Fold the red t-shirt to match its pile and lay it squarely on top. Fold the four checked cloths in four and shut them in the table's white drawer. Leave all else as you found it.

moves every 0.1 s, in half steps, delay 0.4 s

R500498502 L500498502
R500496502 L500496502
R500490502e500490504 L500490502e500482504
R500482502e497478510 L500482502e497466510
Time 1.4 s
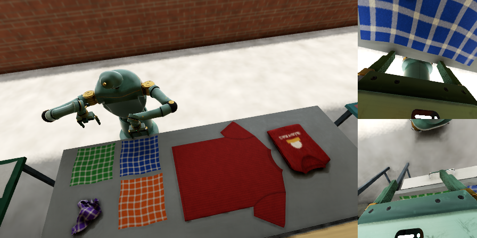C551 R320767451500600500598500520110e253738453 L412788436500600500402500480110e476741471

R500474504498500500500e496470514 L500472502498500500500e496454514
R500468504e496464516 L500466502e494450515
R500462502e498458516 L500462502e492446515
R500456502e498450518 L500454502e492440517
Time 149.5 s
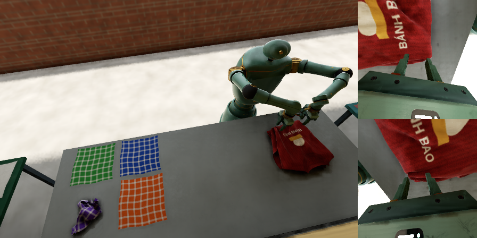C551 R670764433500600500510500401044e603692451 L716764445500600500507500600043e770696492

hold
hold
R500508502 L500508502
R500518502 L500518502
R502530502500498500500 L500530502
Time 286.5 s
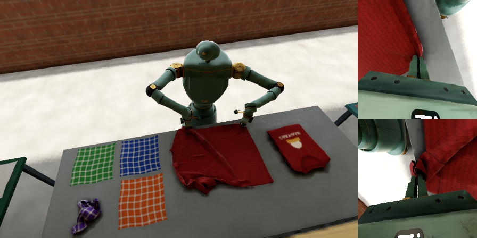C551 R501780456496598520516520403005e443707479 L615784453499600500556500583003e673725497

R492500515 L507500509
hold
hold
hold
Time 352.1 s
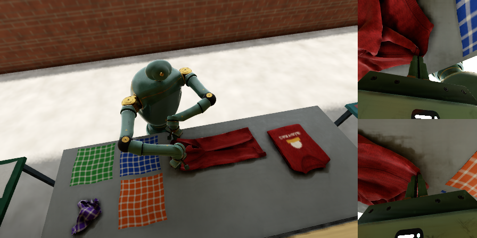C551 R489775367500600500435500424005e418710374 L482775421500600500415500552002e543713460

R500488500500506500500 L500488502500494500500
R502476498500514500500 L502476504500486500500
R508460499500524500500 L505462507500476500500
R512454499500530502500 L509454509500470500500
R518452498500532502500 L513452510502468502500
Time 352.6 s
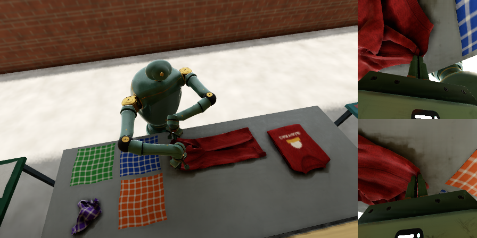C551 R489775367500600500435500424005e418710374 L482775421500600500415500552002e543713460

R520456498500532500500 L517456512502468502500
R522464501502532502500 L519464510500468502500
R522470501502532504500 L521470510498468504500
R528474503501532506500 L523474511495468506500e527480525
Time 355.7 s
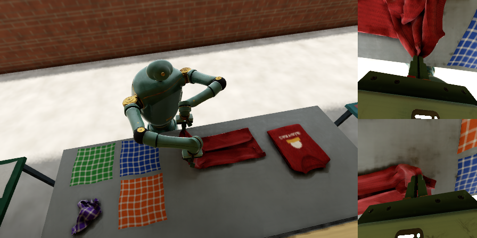C551 R509755368493600505401494484005e443700381 L499755428494600494401493485002e561694475

B516527500
B518530500
B519533500
B520535500
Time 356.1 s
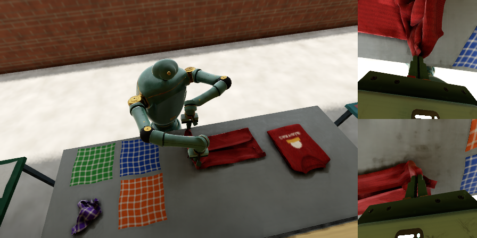C551 R520755370493600505401494484005e453700383 L510755430494600494401493485002e571694477

B520536500
B521537501
B522539500
B523540500
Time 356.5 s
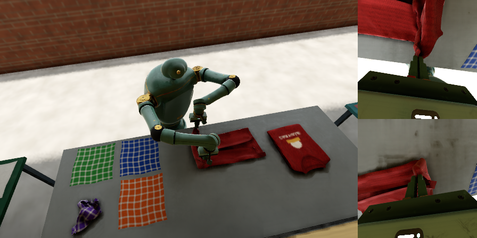C551 R535755373493600505401494484005e469700385 L525755432494600494401493485002e586694479

B523540500
B523539501
B522539501
B522539500
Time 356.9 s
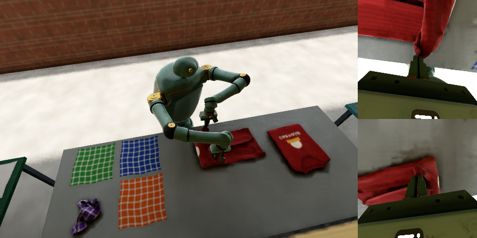C551 R553755376493600505401494484005e487700388 L543755436494600494401493485002e604694483

B521538500
B520536500
B520534500
B519532500
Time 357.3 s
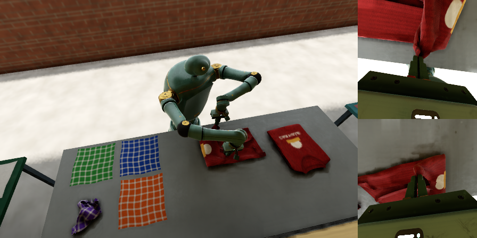C551 R572755379493600505401494484005e506700391 L562755439494600494401493485002e623694486

B517530501
B516528501
B514525500
B512521500
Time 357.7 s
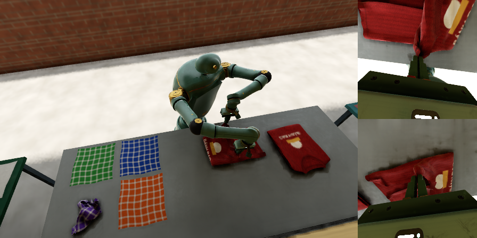C551 R588755381493600505401494484005e522700394 L578755441494600494401493485002e639694489

B510518500
B509515500
B507512500
B505508500
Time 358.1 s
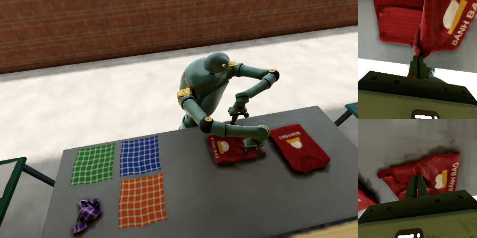C551 R601755384493600505402493484005e534700396 L590755444494600494401493485002e651694491

B502505500
hold
hold
hold
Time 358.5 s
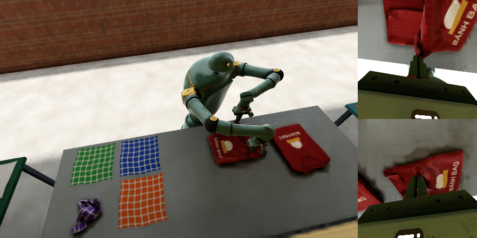C551 R607755385493600505402493484005e540700397 L597755444494600494401493485002e657694492

hold
hold
hold
hold
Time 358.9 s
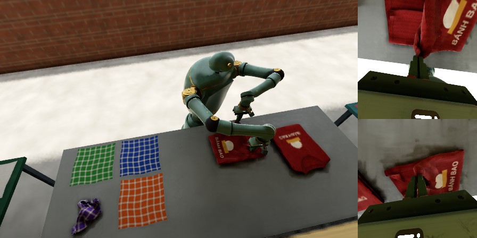C551 R607755385493600505402494484005e541700397 L597755445494600494401493485002e658694492

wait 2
R496498502 L496498502 B501501500
R492498501 L492498501 B502503500
R488498501 L488500501 B503504500
R486498502 L486500502 B505505500
R480498502 L480498502 B506507500
R476500499 L478498499 B507509500
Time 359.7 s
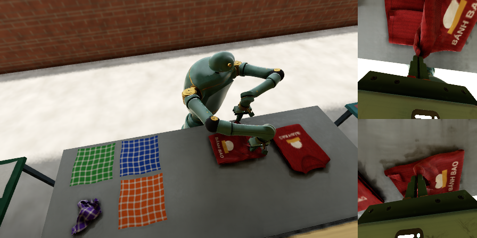C551 R607755385493600505402494484005e540700397 L596755445494600494401493485002e658693492

R474498501 L474498501 B508510501
R471498503 L471498503 B510510501
R468498502 L468500502 B510511500
R466500500 L466500500 B510512500
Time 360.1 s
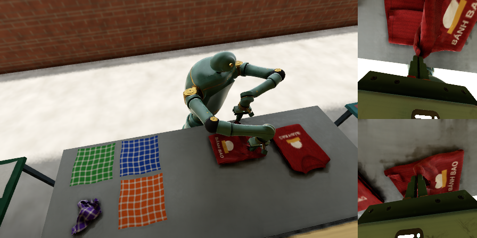C551 R606755385493600505402494484005e540700395 L596755445494600494401493485002e659693490

R466498502 L466498502 B511512500
R466498502 L466498502 B511512500
R466500500 L466500500 B511513500
R466498502 L468498500 B511513501
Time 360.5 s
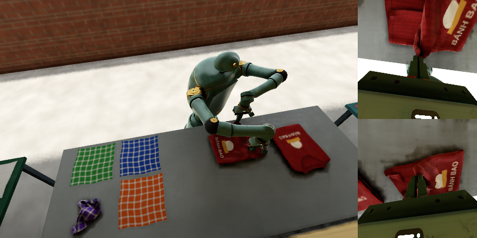C551 R606755385493600505402494484005e539700393 L596755445494600494401494485002e661691486

R468496502 L470498503 B510512501
R470498501 L470498503 B509511500
R470500501 L470498501 B509510500
R474498501 L474498501 B508509500
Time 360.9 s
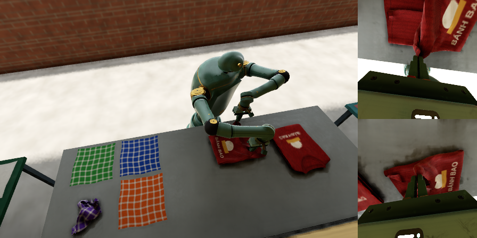C551 R606755385493600505402494484005e539700391 L596755445495600494401494485002e663690483

R480498502 L480500502 B507508500
R484498502 L484500502 B506507500
R486498502 L486498500 B505505500
R490500501 L490498501 B503503500
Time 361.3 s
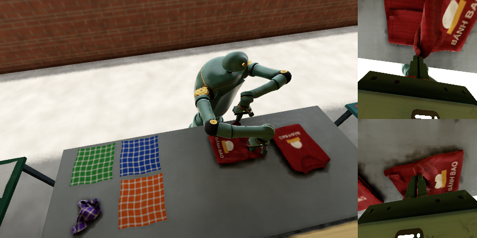C551 R606755385493600505402494484005e539700391 L596755445495600494401494485002e664689480

hold
hold
hold
hold
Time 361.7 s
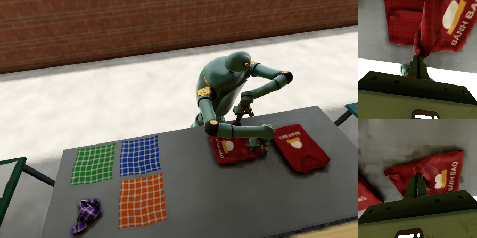C551 R606755385493600505402494484005e539700390 L596755444494600494401493485002e664689479

R510502503500504502500 L508502503500496502500
R522506505502510504500 L515508506498490504500
R536514506501518506500 L525514507495484506500
R543518507501524508500 L533518508495478507500
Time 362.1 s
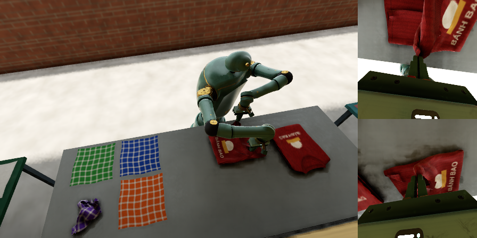C551 R606755385493600505402493484005e539700390 L596755445494600494401493485002e664689479

R545522509501526508500 L535522508495476507500
R545524509501526510500 L535524508493474507500
R543526509503528510500 L533526508493474509500
R541528509503528510500 L531530510493472511500
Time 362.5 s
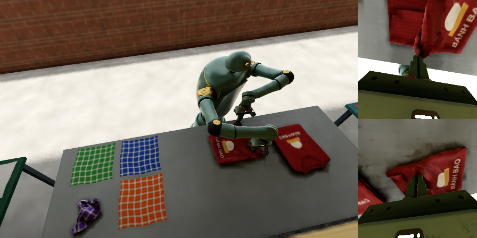C551 R611757385490599507401490493005e548701391 L600757445492599491403490477002e670690482

R539532511501528510500 L529532507495474511500
R537536510499526512500 L529534507495474511500
R533538510498526514500 L527538507495474511500
R531538510500526514500 L525540507494474513500
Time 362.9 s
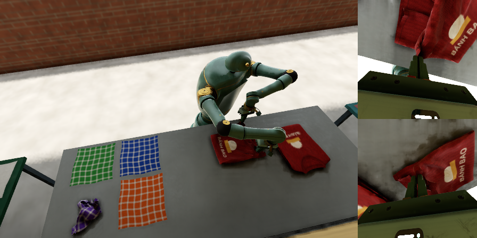C551 R622763387483598513403481514005e561705393 L608763447487598484411481458002e679694487

R527538509501526512500 L520538504494472513500
R521538506498528514500 L518538504494472515500
R517542506498528516500 L514542504494472515500
R513542506500526516500 L512544501494474515500
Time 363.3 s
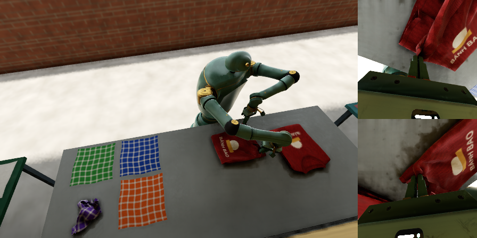C551 R629771389476595517410471532005e573710398 L614771448482596477423472443002e687700492

R507534505500520514500 L508534501494480513500
R504522502499514510500 L502522502495486511500
L500508502497492506500
R500502500498502502500 L500502502500496502500
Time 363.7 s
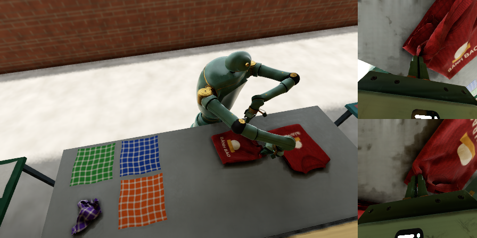C551 R633779390470593522420463547005e585717406 L617779448478593471437463431002e692710497

hold
hold
R500498502
hold
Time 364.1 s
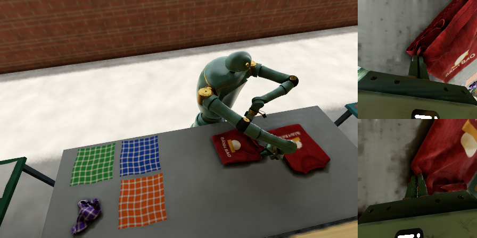C551 R634783390466591525427458554005e589720410 L618783448475591466446458427002e694714499

hold
hold
hold
hold
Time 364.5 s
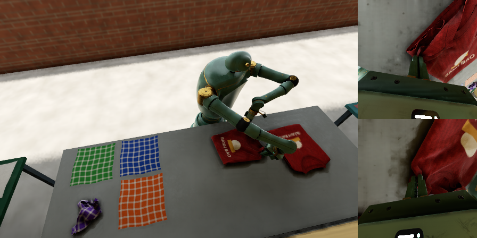C551 R634783391466591525427458554005e589720410 L618783448475591466446458427002e694714499

hold
R500498500500500498512 L500500500500500500513
R502498498498500498523 L502500502502500498526
R513500495497500494500 L511502509507500495500
R527500495493500489500 L522502515511500491500
R541500497490500485500 L536500520515500490500
R547494497486500480508 L544494523518500486508
R536480500484500478500 L536478516520500484500
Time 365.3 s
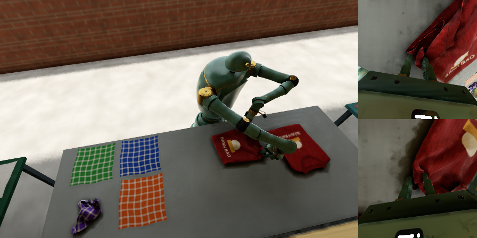C551 R634783390467591524427459554028e589720410 L618783449476591467446459427028e694713499

R520464502484500478507 L521464506520500484506
R504452504488500483500 L506452497517500488500
R493446507491500487505 L499448490513500489505
R491444509493500489500 L497446488509500491500
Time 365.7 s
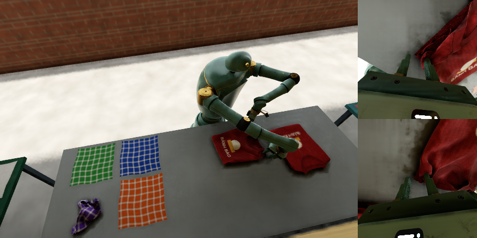C551 R643782389479597515422474557036e588719409 L627782453485597479443474422036e694706500

R489448511495500491500 L493448487509500493503
R489458509497500494500 L493458489
R491470505498500496500 L495468491504500496500
R496484504 L498484496
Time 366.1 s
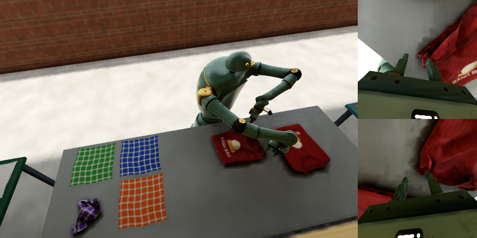C551 R643771390490599507420487559048e578711401 L627772451492599489441487420047e689695497

R498492502500500500503
hold
hold
L498498502
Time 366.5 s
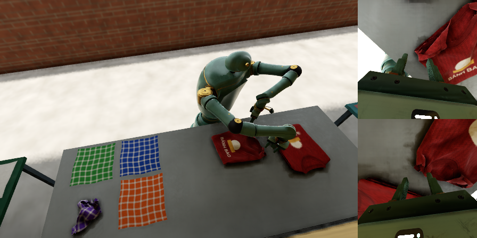C551 R641765392493600505420491559048e574708399 L626765449495600493441491420050e685689495

hold
hold
hold
R492500503500500500497 L491502495
R483502506498500498491 L479504488502500500500
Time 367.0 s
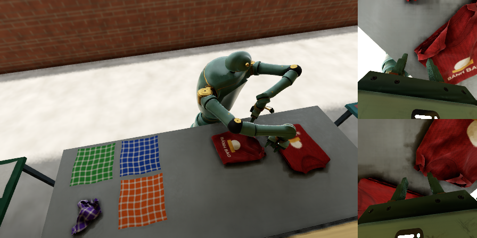C551 R641764392493600505420491559051e574708399 L626765449495600493441491420050e685689495

R471504507 L466508480502500498500
R465506508498500498493 L459510473502500496503e463514457
R461508510498500496500 L457512471502500496500e461516457
R462508512498500496491 L457512471502500498500e452508458
R463510510498500496500 L455514471504500498500e452510460
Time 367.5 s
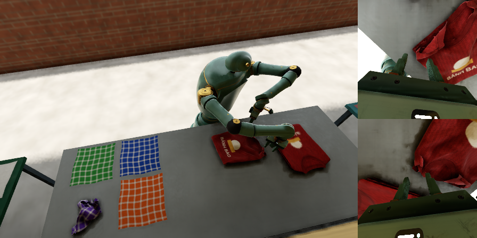C551 R638765392494600504420493559042e570708397 L623766447495600494441492420050e682689491

R463512510498500496487 L457516471504500498500e452514462
R463516510496500496500 L459522475504500496500
R465524510496500496500 L462528478504500496500
R471534507 L472538485
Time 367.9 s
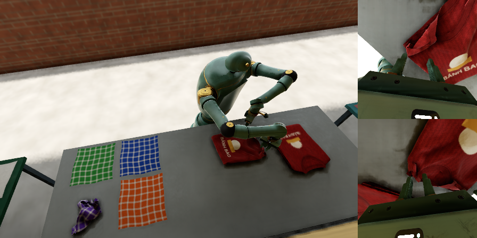C551 R630767394497600503420496559026e560709393 L614769441497600497441496420053e672692482

R479546504 L483546492500500498500
R488552503500500500500 L490550497
R492552503 L496546500
R504538498 L514532504
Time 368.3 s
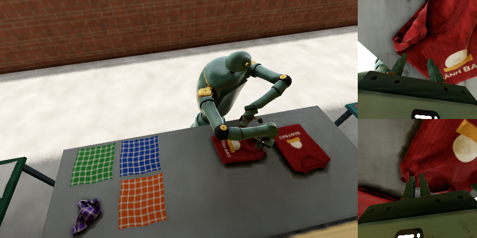C551 R623772396500600500420500560013e552713390 L606775436499600500441500420053e663696476

R519524492 L533518508
R532510488500498500497 L547508509
R534504484 L553502512
R536500482 L555500512
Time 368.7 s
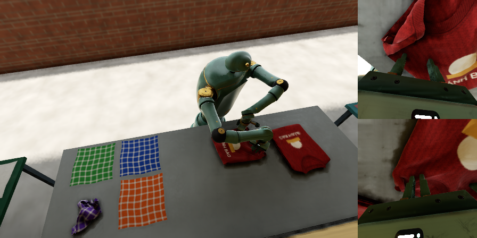C551 R622783396500600500420500560013e551719390 L606784436500600500441500420053e662702474

R536500482 L555500512
R538498482 L555500512
R539498480 L555500512
R539498478498500500503 L555498512500500500503
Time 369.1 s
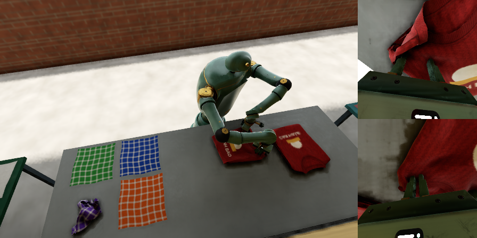C551 R629784392500600501419499559010e558720392 L616785438500600500441500419053e670702478

R539498478 L555498512
R541498479 L553500514502500500497
R537496480498502498516 L549498514
R523484489 L533484514
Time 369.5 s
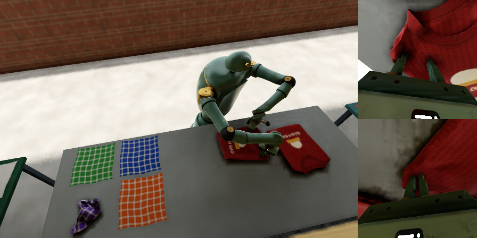C551 R638784388499600501419499559013e566720395 L629785440500600500441499420056e679702484

R508468499498500500510 L510466515
R497454508 L494452513
R493450511500500500508 L487446511
R490448513 L483446508500500500503
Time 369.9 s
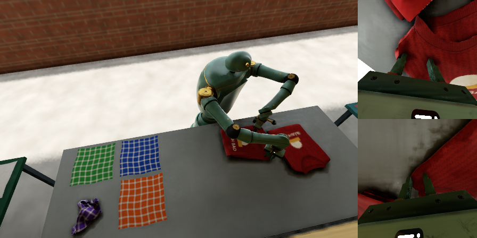C551 R644783384500600501420500560029e574719398 L638784442499600500441500420053e685701490

R488452515500500500504 L481450506
R488460515 L481460504
R491472511 L483470504e494488499
R495486506 L492484503e498496500
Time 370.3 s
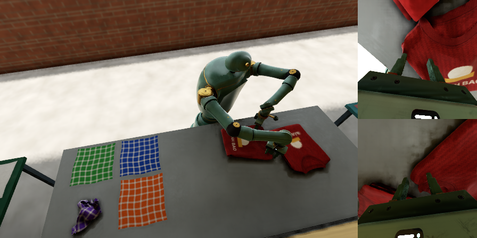C551 R643772386500600500420500559051e572714397 L635772445500600500440500420056e685694492

hold
R500498502
hold
hold
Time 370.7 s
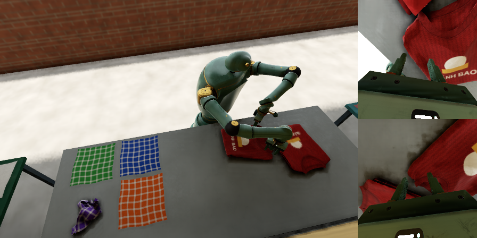C551 R641767388500600500419500559051e570710396 L633767445500600500440500420056e684690493

hold
R498498500500494500500 L500498502500496500500
R496498498500486500504 L498498504500490500503
R496496496500476500500 L497500506500484500500
R497496494500468500505 L497502508500480500500
R495494491500466500500 L499502508500478498500
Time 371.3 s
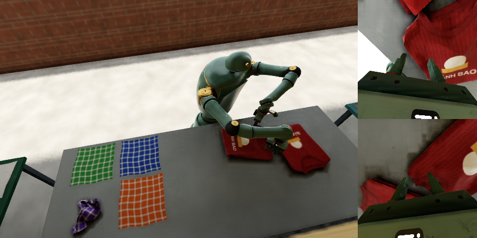C551 R641767388500600500419500558051e570710396 L633767445500600500441500419056e683690493

R495494493500466500503 L499500508500476498504
R495494493500466500500 L497498506500476500500
R495496493500466500500 L497500508500478500500
R495496491500466500500 L499500508500478500500
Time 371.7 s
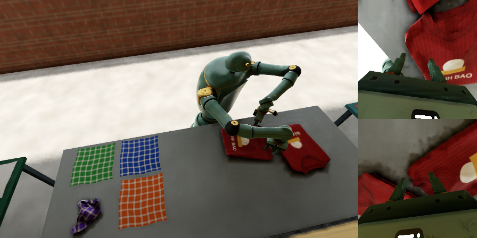C551 R640766387500600500407500537061e569709396 L633768447500600500454500411063e683688493

R495496493500466500505 L499500508500478500504
R495494493500466500500 L497500508500478500500
R495494493500466502503 L497502508500478500500
R495494491500468502500 L499500508500478500500
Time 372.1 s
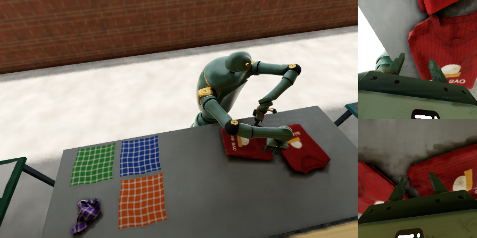C551 R639766385500600500401500513066e568708396 L632768448500600500470500405067e682686493

R497496494500468500500 L499500508498478500503
R496496496500474500500 L497500506498482500500
R496498498500480500500 L498500504500486500500
R498498498
